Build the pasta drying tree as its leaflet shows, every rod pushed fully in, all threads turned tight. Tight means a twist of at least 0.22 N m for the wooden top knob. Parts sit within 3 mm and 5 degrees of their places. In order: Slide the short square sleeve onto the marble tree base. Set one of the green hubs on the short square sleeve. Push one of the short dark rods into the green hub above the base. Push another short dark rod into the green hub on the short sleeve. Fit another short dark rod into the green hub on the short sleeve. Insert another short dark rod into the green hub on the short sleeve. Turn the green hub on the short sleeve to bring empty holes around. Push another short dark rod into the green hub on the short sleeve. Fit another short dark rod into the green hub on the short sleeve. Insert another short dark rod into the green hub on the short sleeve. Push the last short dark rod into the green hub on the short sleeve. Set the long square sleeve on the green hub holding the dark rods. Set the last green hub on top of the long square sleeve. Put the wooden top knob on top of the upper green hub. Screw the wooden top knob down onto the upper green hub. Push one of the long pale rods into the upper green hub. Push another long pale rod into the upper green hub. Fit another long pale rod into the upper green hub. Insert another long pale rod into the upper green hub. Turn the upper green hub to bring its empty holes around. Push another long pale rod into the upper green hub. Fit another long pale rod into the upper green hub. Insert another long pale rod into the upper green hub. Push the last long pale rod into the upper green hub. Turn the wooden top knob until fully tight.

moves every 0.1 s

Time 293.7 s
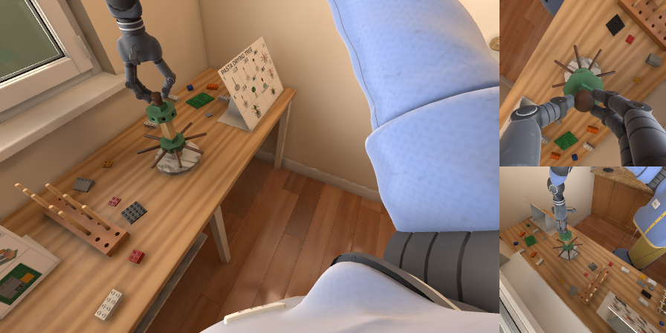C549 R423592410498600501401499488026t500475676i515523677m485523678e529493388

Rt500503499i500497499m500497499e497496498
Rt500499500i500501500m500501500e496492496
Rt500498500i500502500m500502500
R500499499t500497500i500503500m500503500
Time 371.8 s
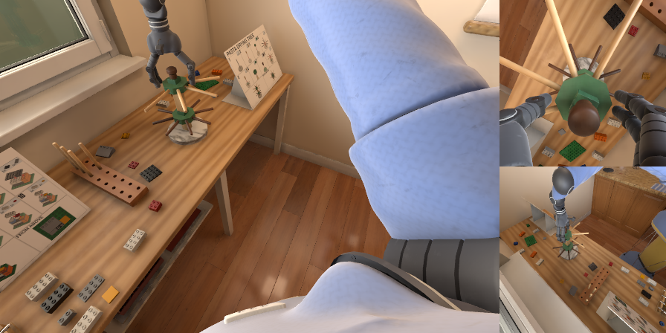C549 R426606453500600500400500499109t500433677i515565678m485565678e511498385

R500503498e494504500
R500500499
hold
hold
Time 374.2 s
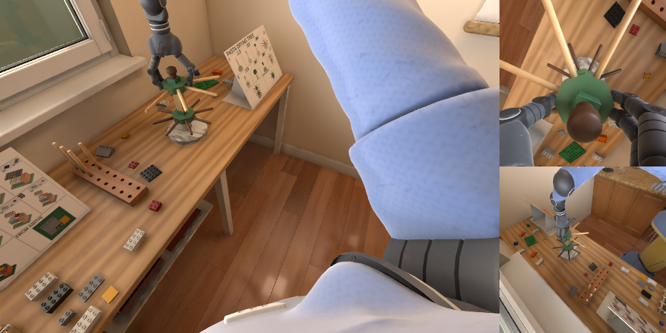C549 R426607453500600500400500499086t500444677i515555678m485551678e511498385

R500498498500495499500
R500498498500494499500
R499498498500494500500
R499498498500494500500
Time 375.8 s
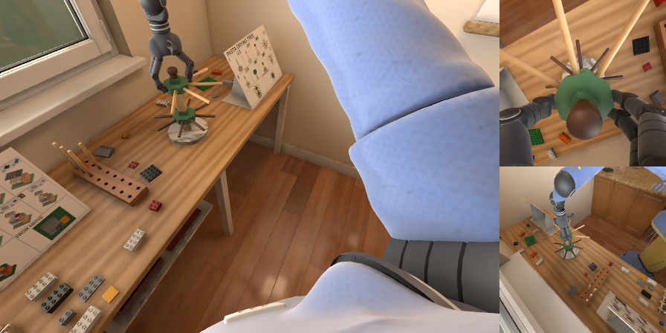C549 R426607454500600500420500440084t500445676i515555678m485549678e509494383

R499498498500472500500i500477498e497508502
R500498499500473500500t500522498
R499498499500473500500i500478498
R499498498500474500500e496505501
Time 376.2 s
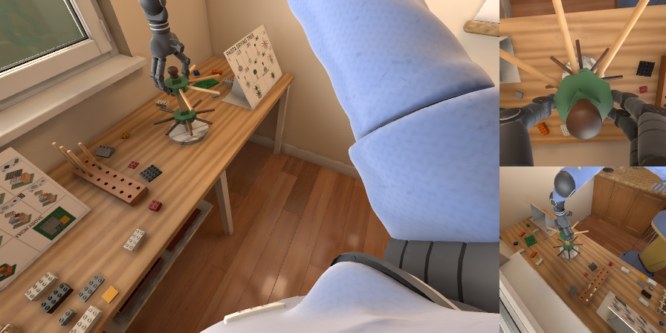C549 R425607454500600500447500415084t500445677i515555678m485548678e509494383

R499498498500476500500
R500498499500478500500
R499498498500480500500
R499498498500483500500e496507502
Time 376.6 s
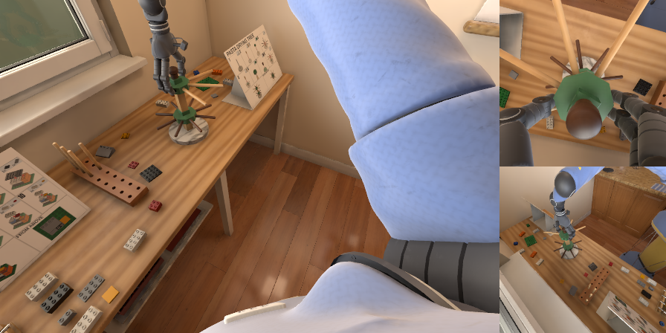C549 R425607454500600500473500404084t500445677i515554678m485548678e509493382

R499498499500485500500e498512504
R500498499500488500500
R500498498500490500500
R500498498500491500500
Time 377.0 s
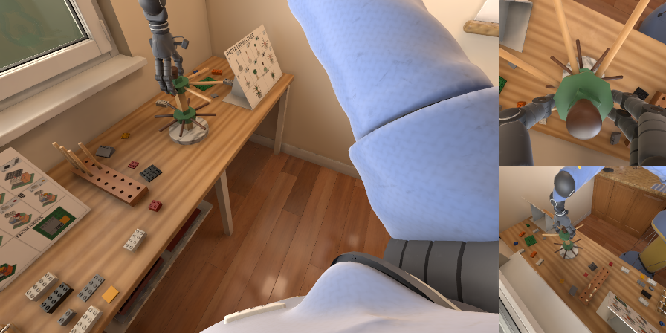C549 R425607454500600500485500401084t500445677i515555678m485548678e510495383

hold
hold
hold
R499498499500496500500
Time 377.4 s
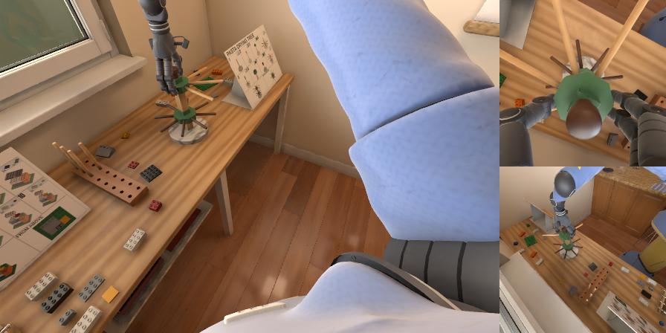C549 R425607454500600500490500401084t500445677i515555678m485548678e510495383

hold
hold
hold
R500498498
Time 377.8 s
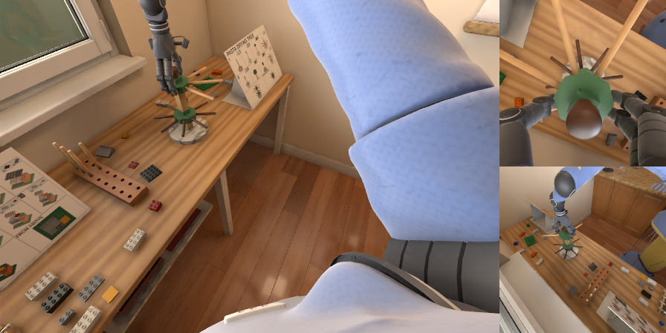C549 R425607454500600500492500400084t500445677i515555678m485548678e509495383

hold
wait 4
R500498498
hold
hold
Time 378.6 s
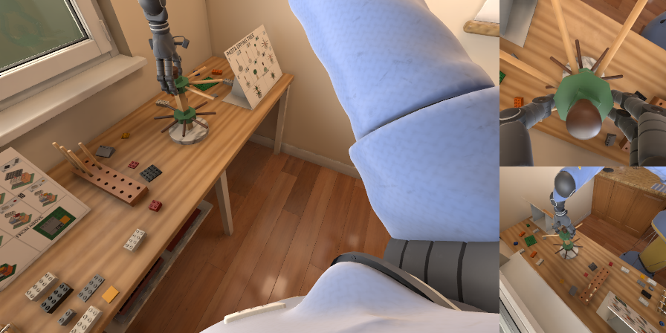C549 R425607454500600500492500400084t500445677i515554678m485548678e510494383

R500498498500497500500
R500498498500494500500
R500498498500490500500
R500498498499486500500e494507501
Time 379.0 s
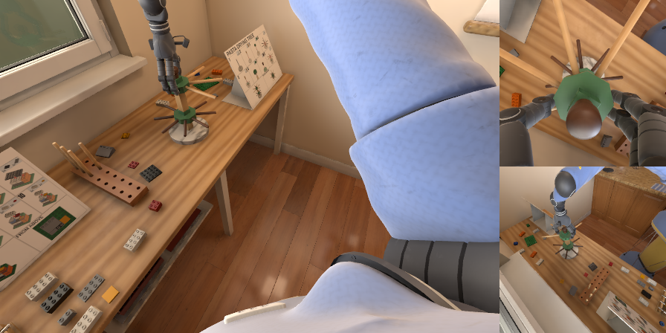C549 R425607453500600500501500400084t500445677i515554678m485548678e510494383

R499498498499482500500e495509502
R499498498500479500500
R499498497500475500500e493501499
R499498497499473499500e494507500
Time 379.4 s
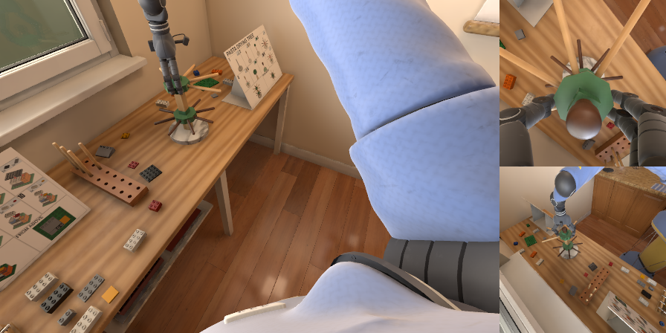C549 R425607453500600500525501403084t500445677i515555678m485548678e510494383

R499498497499472499500
R500498497499472500500
R500498497499472500500e495504500
R501498497500472499500
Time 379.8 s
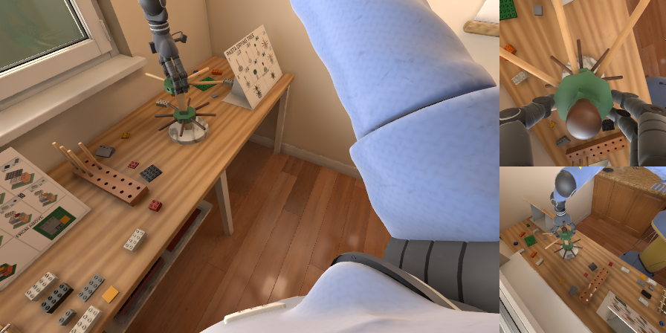C549 R425607453499600500563501422084t500445677i515554678m485548678e510494383

R500498498500472499500e493505500
R499498497499472499500e494509502
R500498497499473499500
R501498498499472499500
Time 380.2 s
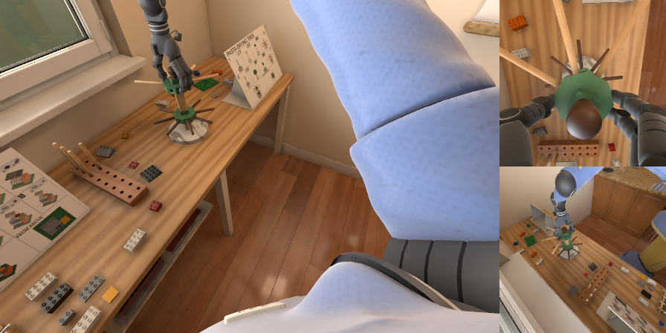C549 R425607453499600500587501451084t500445677i515554678m485548678e511494383

R501498497499472499500e493504499
R500498497500472499500
R501498498500474499500e492504499
R500498497499475499500e493509501
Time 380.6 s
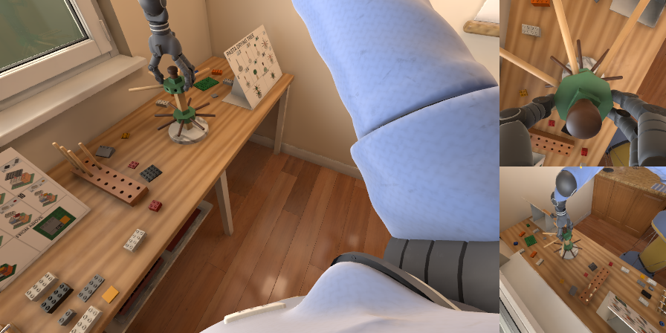C549 R425607453499600500598501481084t500445677i515554678m485548678e511494383

R500498497499477499500
R501498498500480499500
R501498498500482499500
R500498498500484499500e492505500
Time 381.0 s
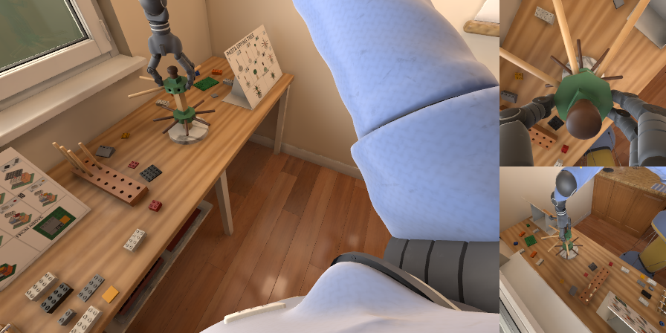C549 R426607452499600500600501508084t500445677i515554678m485548678e511493383

R500498498500487499500e493509502
R500498498500490499500
R501498498500492499500
hold
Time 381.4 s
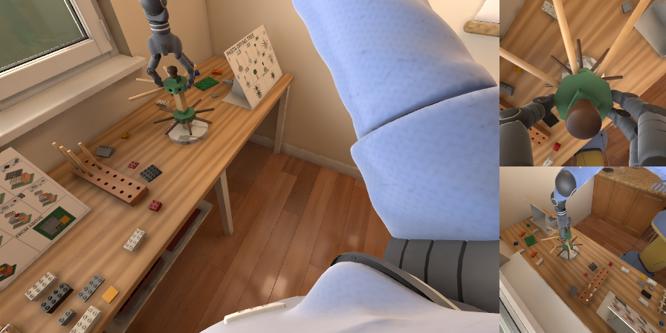C549 R426607452499600499598501520084t500445677i515554678m485548678e512494384

R500498498501495499500
hold
R500498498500497499500
hold
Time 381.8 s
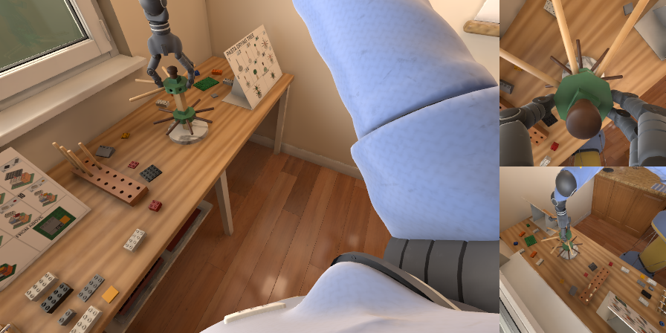C549 R426607452499600500598501522084t500445677i515554678m485548678e512494384

hold
hold
hold
Rt500511499i500489499m500493499
Rt500501500i500499500m500499500
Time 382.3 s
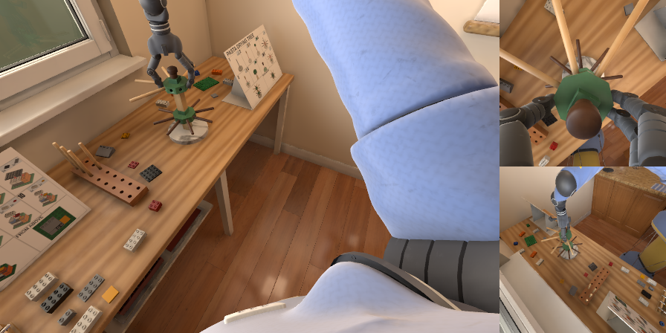C549 R426607452499600500597501523085t500444676i515555678m485548678e511494384

Rt500499500i500501500m500502500
Rt500497500i500503500m500503500
Rt500497500i500503500m500504500
Rt500493500i500508500m500512500
